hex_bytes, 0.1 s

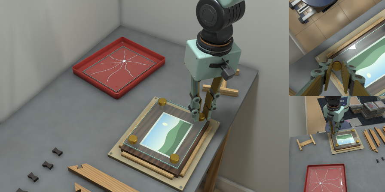R 186 733 732, 0 100 0, -95 0 -30, 24. Camera 808, 2 68 74, 100 -2 0

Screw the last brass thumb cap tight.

80080080080180D9F8FF5
